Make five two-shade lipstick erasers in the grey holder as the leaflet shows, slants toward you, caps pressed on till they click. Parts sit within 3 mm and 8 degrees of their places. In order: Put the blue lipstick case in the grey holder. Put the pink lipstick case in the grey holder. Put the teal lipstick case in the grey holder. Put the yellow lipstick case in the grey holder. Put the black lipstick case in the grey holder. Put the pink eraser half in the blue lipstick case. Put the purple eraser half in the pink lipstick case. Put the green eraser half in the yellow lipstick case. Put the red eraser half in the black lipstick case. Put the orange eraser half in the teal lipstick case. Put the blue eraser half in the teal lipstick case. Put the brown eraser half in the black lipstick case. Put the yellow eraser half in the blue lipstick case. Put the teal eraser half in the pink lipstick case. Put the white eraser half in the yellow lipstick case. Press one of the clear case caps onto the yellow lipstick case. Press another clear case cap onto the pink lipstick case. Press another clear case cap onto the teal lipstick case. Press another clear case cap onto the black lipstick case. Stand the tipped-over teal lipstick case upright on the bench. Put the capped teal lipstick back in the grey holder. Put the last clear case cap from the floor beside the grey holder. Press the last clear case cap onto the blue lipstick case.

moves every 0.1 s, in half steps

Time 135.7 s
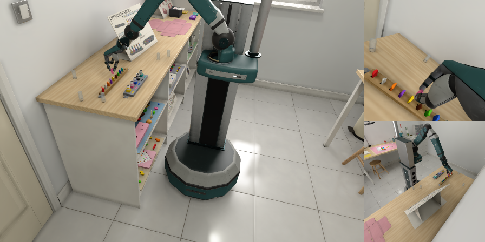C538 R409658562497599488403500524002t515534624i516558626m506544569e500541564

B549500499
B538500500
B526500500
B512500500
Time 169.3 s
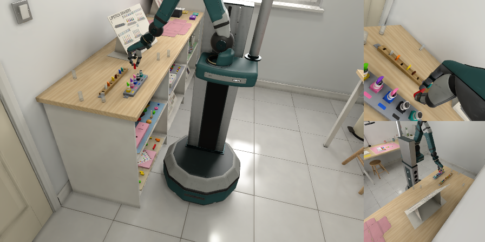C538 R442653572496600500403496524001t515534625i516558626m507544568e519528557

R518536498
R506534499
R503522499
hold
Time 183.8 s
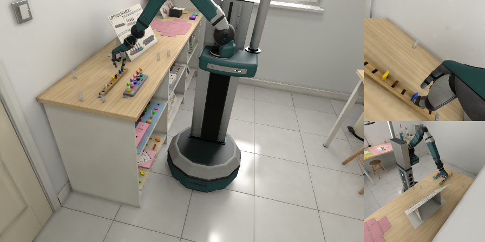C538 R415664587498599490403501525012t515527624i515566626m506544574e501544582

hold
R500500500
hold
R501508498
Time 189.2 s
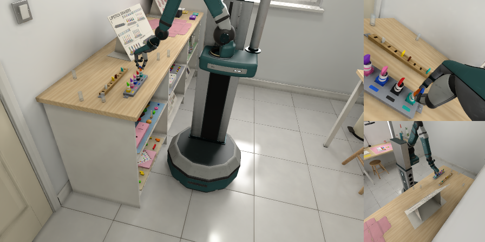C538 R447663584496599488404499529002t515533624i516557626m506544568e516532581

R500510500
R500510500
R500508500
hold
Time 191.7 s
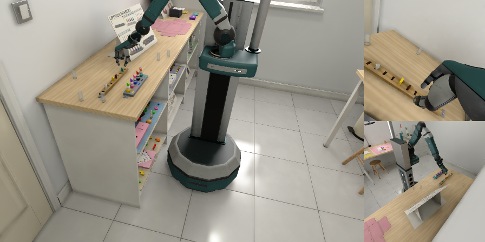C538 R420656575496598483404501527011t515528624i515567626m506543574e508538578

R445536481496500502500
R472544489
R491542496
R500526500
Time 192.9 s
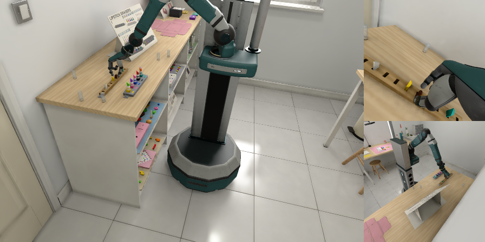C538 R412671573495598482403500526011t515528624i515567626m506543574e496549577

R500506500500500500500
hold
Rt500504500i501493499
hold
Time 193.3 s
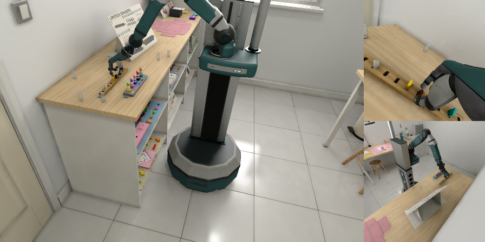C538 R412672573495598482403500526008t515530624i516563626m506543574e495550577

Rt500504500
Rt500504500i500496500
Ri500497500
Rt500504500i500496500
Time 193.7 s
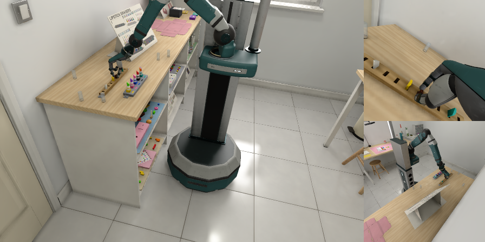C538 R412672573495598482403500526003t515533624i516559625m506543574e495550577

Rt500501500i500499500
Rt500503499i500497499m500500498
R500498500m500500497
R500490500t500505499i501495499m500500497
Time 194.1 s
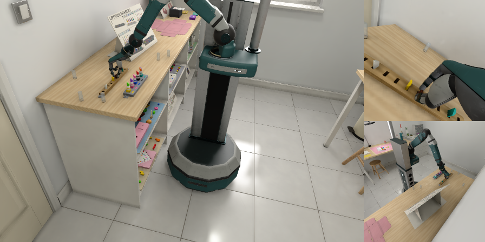C538 R412672573495598482403500526002t515534624i516558625m506543572e495550577

R500478500m500500497
R502468501m500500497
R500458500
R500442500
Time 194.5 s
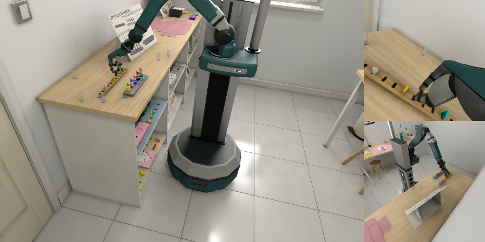C538 R412664573495598482403500526001t515534625i516558626m506543569e499546577

R500432500
R500440500
R500458500
R498478499
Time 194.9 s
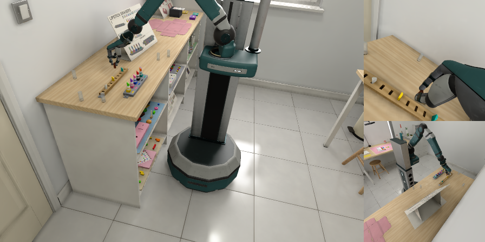C538 R412653573495598482404500526001t515534625i516558626m506543569e505540577

hold
hold
hold
B504500500
B517500500
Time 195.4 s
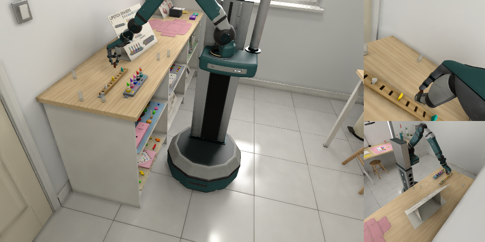C538 R412653572495598482403500526001t515534625i516558626m506543569e506539576

B532500500
B540500500
B538500500
B526500500
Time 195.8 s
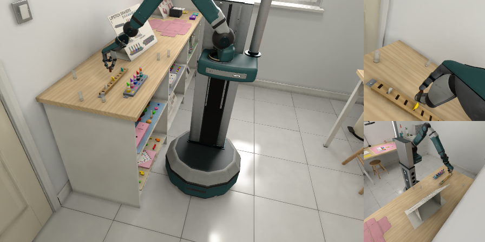C538 R408653557495598482403500526001t515534625i516558626m506543569e502539562

hold
hold
hold
R501500498
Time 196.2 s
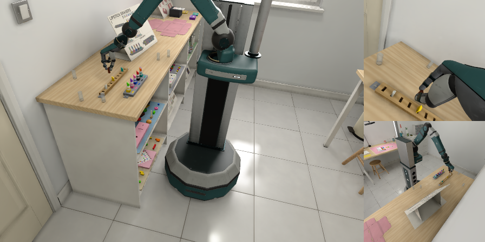C538 R408653556495598482404500526001t515534625i516558626m506543569e502539560

hold
hold
R506498502513484491500
R512498503524464482500
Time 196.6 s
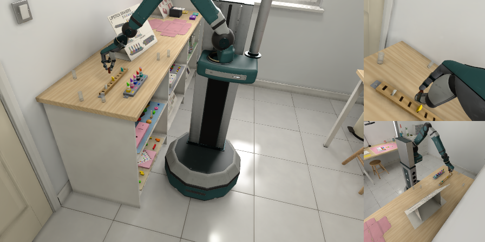C538 R408653556496598483403501525001t515534625i516558626m506543569e502539559

R518500505531452475500
R520500506533444471500
R521500504531438470500
R524500504530436469500
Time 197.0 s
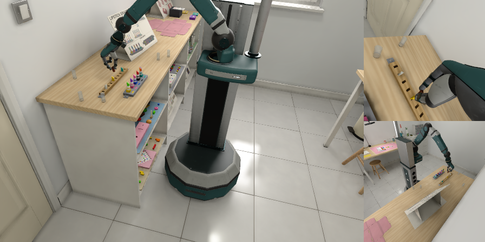C538 R413653558518598512403520485001t515534625i516558626m506543569e500540559

R526502505525434469500t501504499m500500499
R526500507521434471500
R526502507518432471500
R526502507514432471500
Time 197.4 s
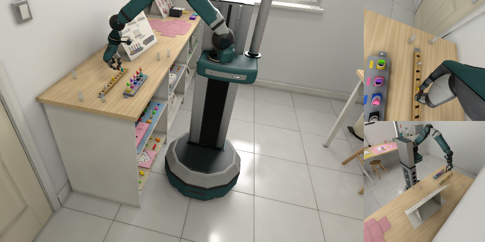C538 R419653560526590536423541452001t515534625i516558626m506544568e498543558

R528502508512430470500
R530502510508430469500
R531500511505430470500
R531500511501432469500
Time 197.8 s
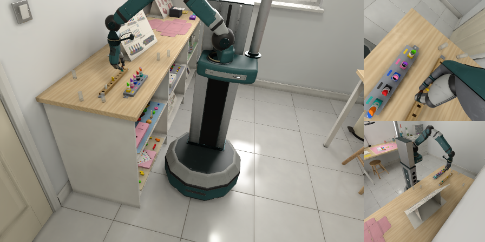C538 R425653563518580557472560425001t516534625i516558626m506544568e495545557

R533500512496432469500
R532500513493432470500
R531498515489432469500
R532498516485432469500
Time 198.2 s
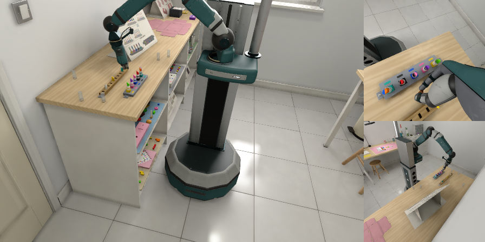C538 R431653566507580560519558421001t516534625i516558626m506544568e493548558

R532498516480434468500
R531496518476436468500
R529496518473438468500
R529496518467440469500
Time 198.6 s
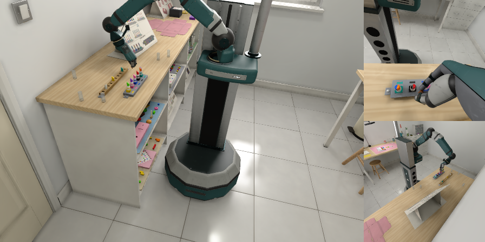C538 R438652570500589546571533438001t516534625i516558626m506544568e491550560

R529496518463442469500
R529500518460448470500
R522516514467462477500
R512528508476474485500
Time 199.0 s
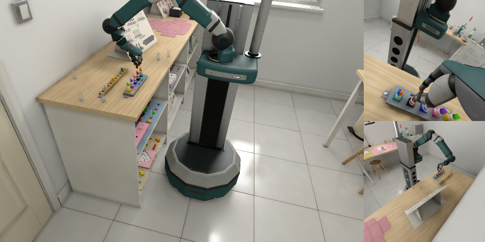C538 R444653573506598521593502464001t516534625i516558626m506544568e488554563

R506534502488488492500
R503532499497496498500
R501520498
R500508500
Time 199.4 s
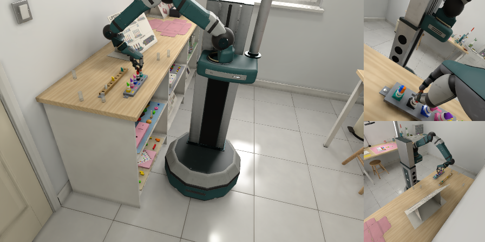C538 R445659573508598516595497470001t516534625i516558626m506544568e485558564

hold
R500500500
R500500500499498502500
R498500499496494507500
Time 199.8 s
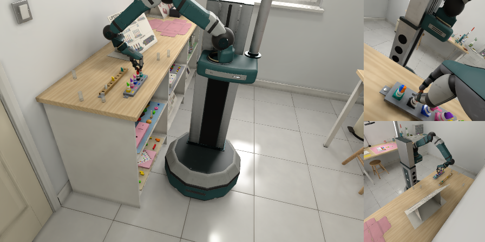C538 R445660573508598516595497470001t516534625i516558626m506544568e485558564

R498502499492490509500
R500504500494492506500
R500508500
R500512500
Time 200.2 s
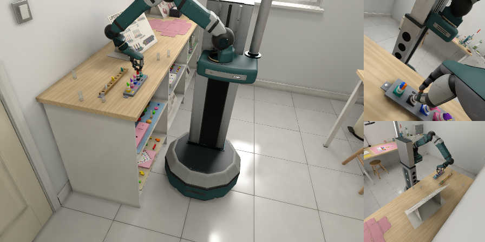C538 R444660573503599513597501475001t516534625i516558626m506544568e486556564

R500512500
R500510500
R500510500
R500510500
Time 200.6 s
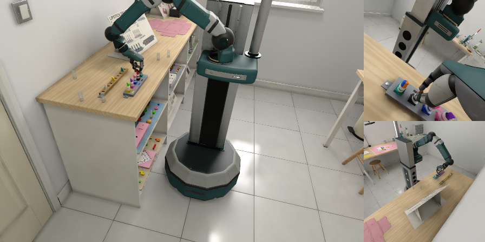C538 R444663573503599513597500475001t516534625i516558626m506544568e485558564

R500510500
R500508500
hold
hold
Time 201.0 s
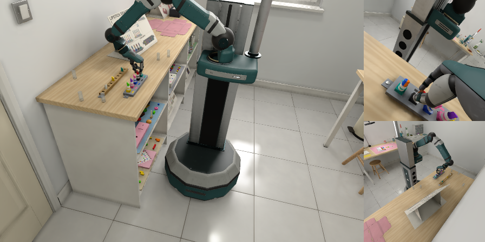C538 R444665573503599513597500475001t516534625i516558626m506544568e484559564

Rt501503499i500497499
Rt500501500i500499500
Rt500499500i500501500
Rt500497500i500503500
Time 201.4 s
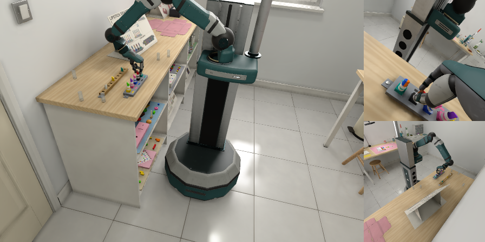C538 R444665573503599513597500475003t516533625i516559626m506544568e484559564

Rt500495500i500505500
Rt500493500i499508500m500500502
R502498501t500496500i499506500m500499503
Rm500500505
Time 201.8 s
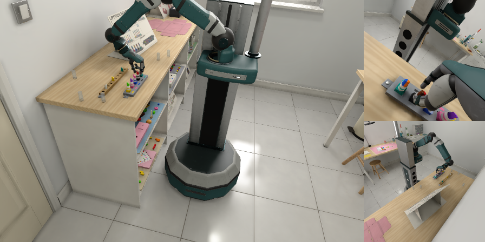C538 R445664573503599513597500475012t515527625i515566626m506543570e484558564

Rm500499503
Ri500500499m500500502
Rm500501502
Ri500499500
R500496500
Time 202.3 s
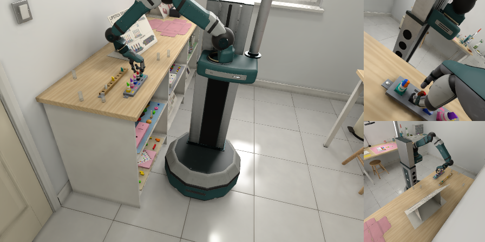C538 R445664573503599513597500475012t515527625i515566625m507544574e484558564

R498478499
R497460498505504503500
R490458493518522512500
R483468489532540521500
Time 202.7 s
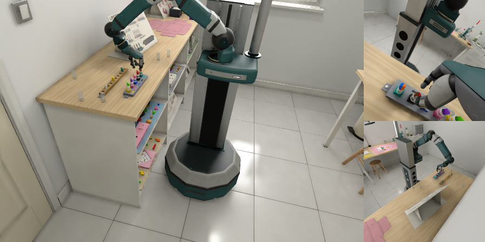C538 R443658573500598518595506469012t515527625i515566626m507544574e487554563

R476484485538554527500
R472498484538562529500
R471504486533564531500
R470502490528566530500
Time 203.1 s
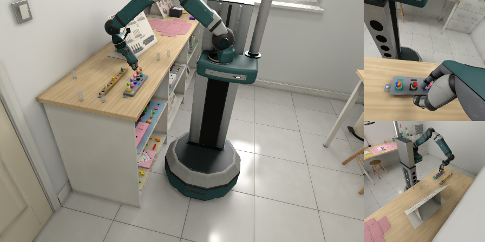C538 R437656570495588548565539435012t515527625i515566626m507544574e491550560

R471500493524568530500
R469502492520570532500
R468502494515572531500
R468500494511572531500
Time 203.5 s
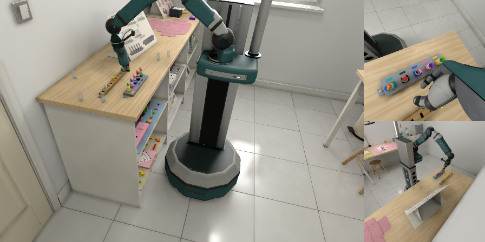C538 R430656568505580560515559420012t515527625i515566626m507544574e493548559

R469500497507572530500
R469500497504572531500
R471498498499572531500
R472498496495574530500
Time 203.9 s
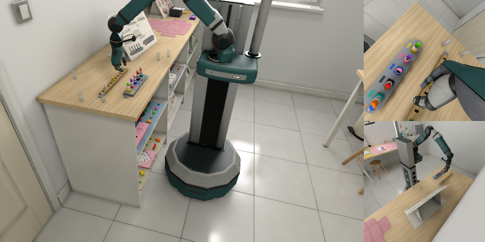C538 R424656568519582554460557428012t515527625i515566626m507544574e495546560

R472498496492574531500
R472498496488572530500
R472496499485570531500
R474496500480570530500
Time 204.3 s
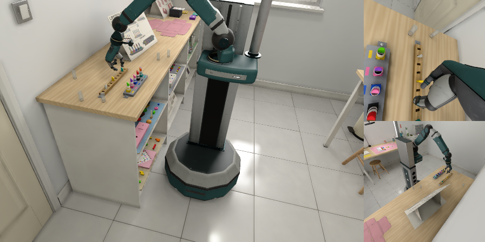C538 R419656566524590537422541452012t515527625i515566626m507544574e497543561

R474496500478570531500
R477498499475568531500
R479500499472566532500
R480502501468564532500
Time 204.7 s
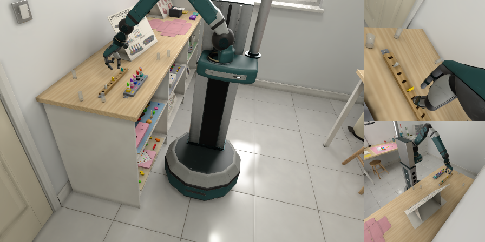C538 R414656565515598509401516493012t515527625i515566626m507544574e500541562

R483514501469556530500
R486532500472546525500
R492544502483526515500
R497546501494510506500
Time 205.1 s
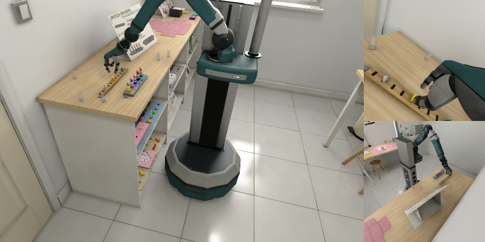C538 R410663565497599488403500525012t515527625i515566626m507544574e498543563

R500528500
hold
R500500500
hold
R500502500
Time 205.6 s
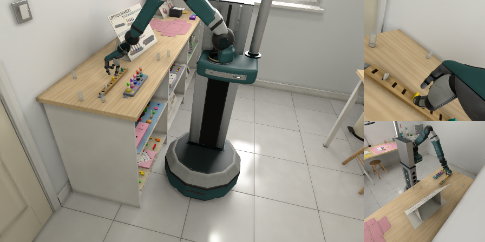C538 R410665565497599487403500525012t515527625i515566626m507544574e496545563

R500514500503498499500
R501528498503496499500
R501532498
R500528500
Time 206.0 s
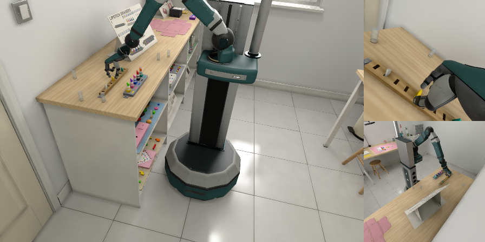C538 R410670564497599488403500523012t515527625i515566626m507544574e493547563

R500516500
R500506500
hold
Rt500506500i500494500
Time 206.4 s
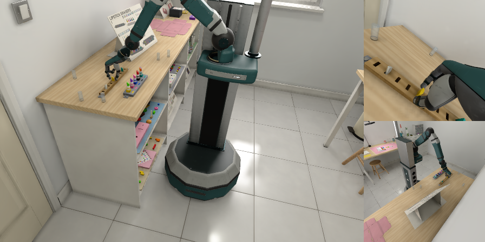C538 R410672565497599488403500523012t515528625i515565626m507544574e492549563

hold
Ri500494500
Rt500505500i501494500
Rt500505500i501494500
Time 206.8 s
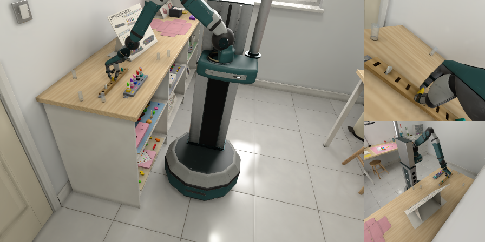C538 R410672565497599488403500523003t516533625i516559626m507544574e492549563

Rt500502499i501497499
R500498500t500504498i501495498m500500498
R500490500m500500497
R500478500t500507498i500494498
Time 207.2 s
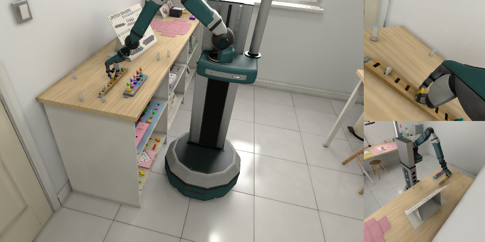C538 R410671565497599488403500523002t515533624i516558626m507544573e492548563

R500466500m500500497
R500458500
R500444500t501506499i501494499m500500497
R500432500
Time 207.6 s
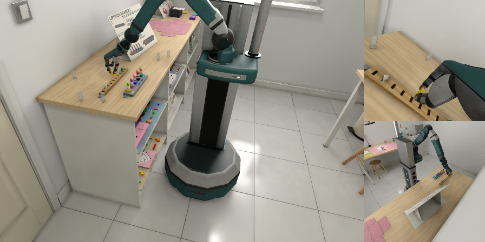C538 R410660565497599488403500523002t515534624i516558626m507544569e497543563

R501440498
R501458498
R500480500
hold
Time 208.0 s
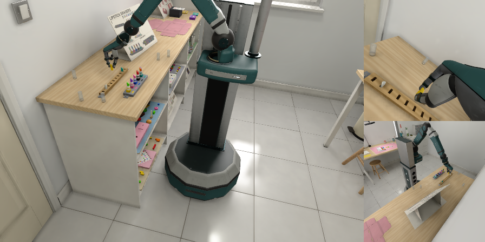C538 R410653565497599488403500523002t515534625i516558626m507544568e503539562

hold
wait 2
R523498498
R550498497499502502500
R580496494500502504500
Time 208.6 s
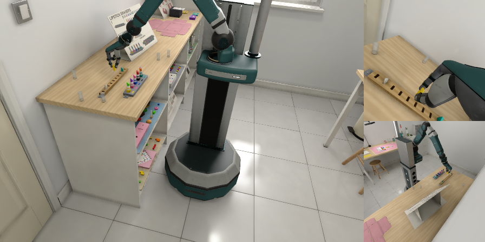C538 R415653564497599488403500524002t515534625i516558626m507544568e506536562

R600496493498502506500
R607498493500502504500
R601502494500502504500
R573516495
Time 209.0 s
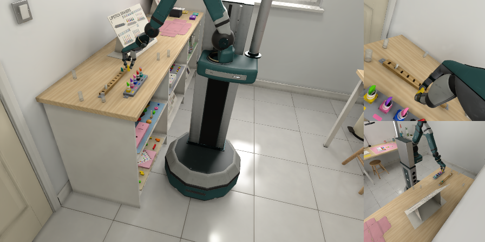C538 R436652563492599488403495525002t515534625i516558626m507544568e518529561

R543528497
R517536499500500500500
R504534500500500500500
R501522498
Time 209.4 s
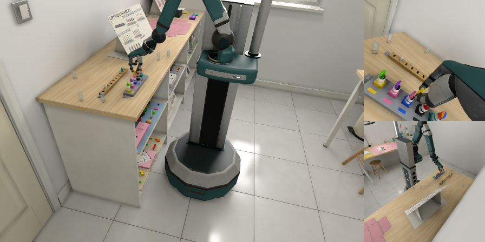C538 R442658563491599488403494526002t515534625i516558626m507544568e515530562

hold
hold
hold
hold
R499502497497502501500
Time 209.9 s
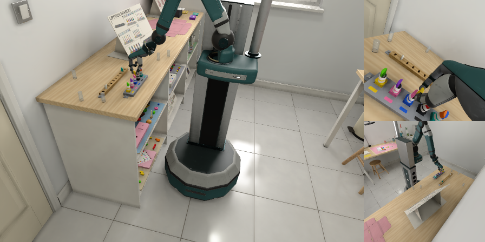C538 R442660562491599488403495526002t515534625i516558626m507544568e514531562

R499506497496504502500
R500510500
R500510500
R500510500
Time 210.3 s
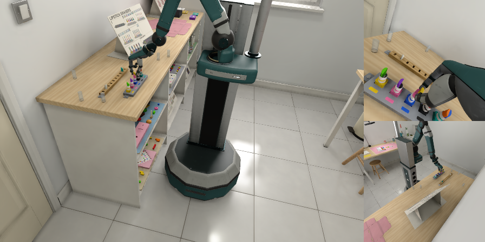C538 R441662562490599486404494527002t515534625i516558626m507544568e513532562

R500510500
R500512500
R500512500
R500510500
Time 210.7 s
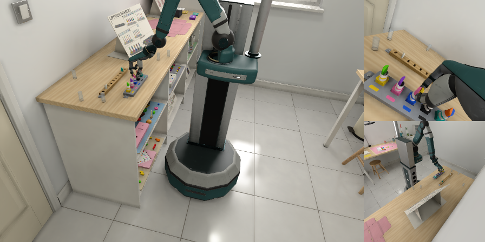C538 R441664562490599486404494527002t515534625i516558626m507544568e510533562

R500508500
hold
hold
hold
Rt501503499i501497499
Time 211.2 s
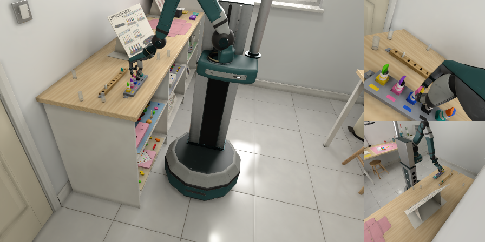C538 R441665562490599486404494527002t515534625i516558626m507544568e509534562

Rt500499500i500499500
Rt500498500i500502500
Rt500496500i499504500
Rt500492500i499510499m500500501
